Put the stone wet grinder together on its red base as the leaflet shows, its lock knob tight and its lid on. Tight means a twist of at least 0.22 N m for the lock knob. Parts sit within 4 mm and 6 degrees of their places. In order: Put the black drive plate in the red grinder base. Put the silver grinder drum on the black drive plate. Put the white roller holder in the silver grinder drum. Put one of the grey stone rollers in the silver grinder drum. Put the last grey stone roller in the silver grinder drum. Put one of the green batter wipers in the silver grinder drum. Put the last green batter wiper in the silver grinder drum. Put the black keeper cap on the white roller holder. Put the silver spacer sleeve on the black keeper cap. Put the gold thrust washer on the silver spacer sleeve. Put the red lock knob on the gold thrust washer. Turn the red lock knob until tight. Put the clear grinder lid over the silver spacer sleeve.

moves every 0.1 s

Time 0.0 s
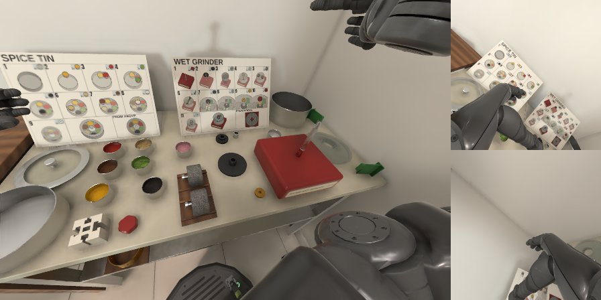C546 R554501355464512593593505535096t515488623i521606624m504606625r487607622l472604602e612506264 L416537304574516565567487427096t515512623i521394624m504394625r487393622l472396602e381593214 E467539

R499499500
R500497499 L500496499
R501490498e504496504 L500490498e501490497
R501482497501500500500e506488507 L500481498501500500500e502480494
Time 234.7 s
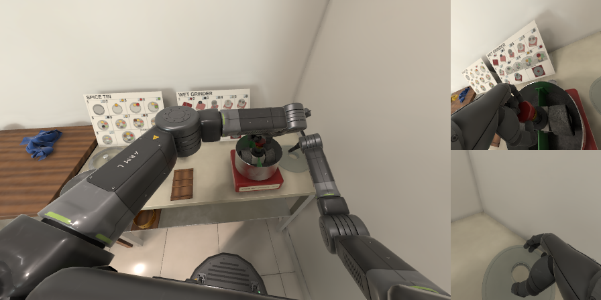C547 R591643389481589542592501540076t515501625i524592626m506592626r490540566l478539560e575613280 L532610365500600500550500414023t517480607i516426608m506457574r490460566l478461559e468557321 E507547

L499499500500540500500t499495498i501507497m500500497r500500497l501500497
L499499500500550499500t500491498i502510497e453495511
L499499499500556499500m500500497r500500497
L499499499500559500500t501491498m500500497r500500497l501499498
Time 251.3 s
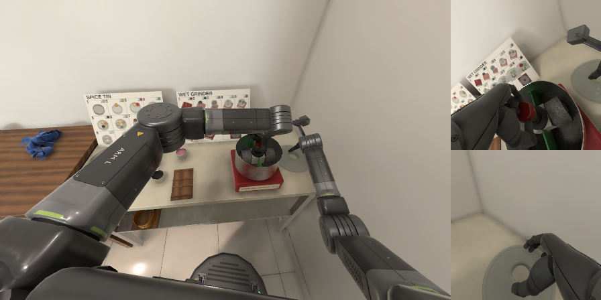C547 R591643389481589542592501540076t515501625i524592626m506592626r490540566l478539560e575613280 L532611365500600500509500400023t516480606i517428607m506456571r490460563l479460557e456556324 E507547

L499498499500559499500m500500497r500500497l501499498
L499498499500559499500t501490498i502510498m500500497l501499498e460502503
L499498499501553499500m500500497r500500497l500499498e470495501
L499499499501546499500e482486500
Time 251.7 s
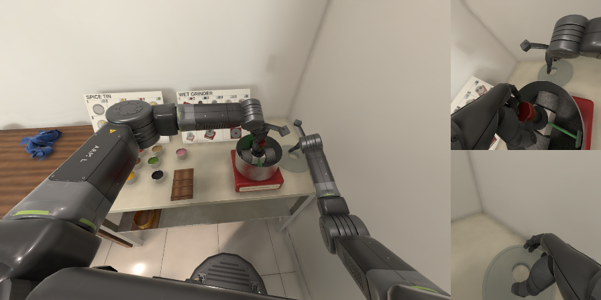C547 R591643388481589542592501540076t515501625i524592626m506592626r490540566l478539560e576613279 L532611365499600500437499423022t517479607i517427608m506456568r490460560l479459554e440555326 E507547

L500499499500542499500m500500497r500499497l500500498e492491500
L500499500500540499500
L500499499500540499500i501510496m500500497r500499498l500499498
L500499499500540500500
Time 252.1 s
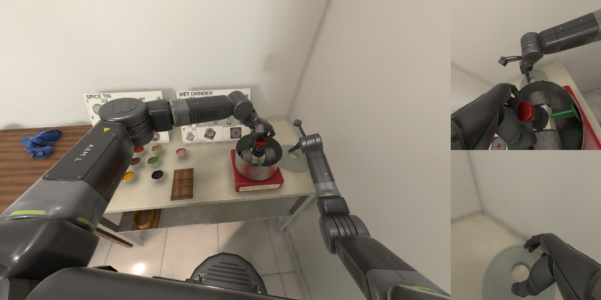C547 R591643388481589542592501540076t515501625i524592626m506592626r490540566l478539560e576613280 L533611365500600500408500462022t517479607i517427608m506456565r490459558l479459553e439556326 E507547

L500499499500543500500m500499498r499499499l500499499
L499499499500546500500
L499499499500544499500e547505495
L500499499500539499500
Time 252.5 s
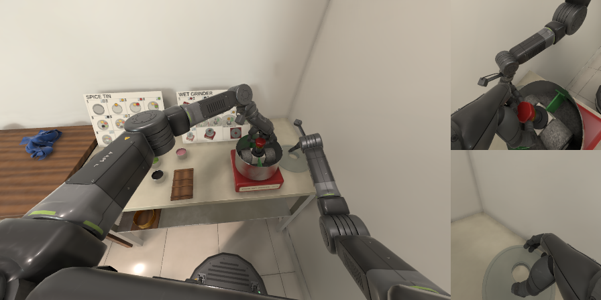C547 R591642389481589542592501540076t515501625i524592626m506592626r490540566l478539560e576613280 L533611365500600500403500526023t517479607i517427608m506455563r490458557l478458552e452562325 E507547

L499499499501527499500
L499499498501514500500
hold
hold
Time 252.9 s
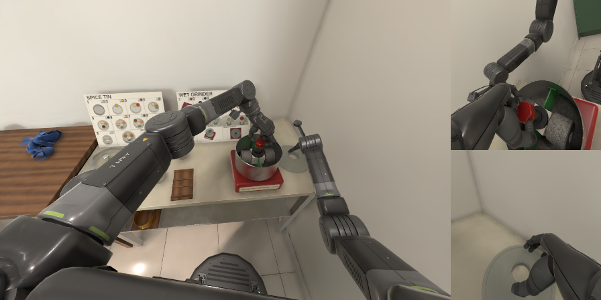C547 R591643389481589542592501540076t515501625i524592626m506592626r490540566l478539560e575613279 L533611365500600500413500549023t517479607i517428608m506455563r490458557l478458552e463561322 E507547

hold
hold
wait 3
L498498498500499499500t499493498i501507498r500499499
L498498498500497499500t500498500i500502500r500500499
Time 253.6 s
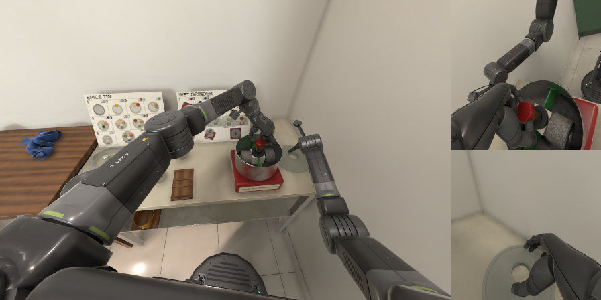C547 R591643389481589542592501540076t515501625i524592626m506592626r490540566l478539560e575613279 L533611365500600500412500548023t517480607i517428608m506455563r490457556l478458551e462561323 E507547

L498499498500492500500t500501500i500499500r500501500
L498499499500484500500t501502500i500499500r500500501
L498499499500472500500t500502500i500498500
L498499499500461499500t499503500i500498500e453495506
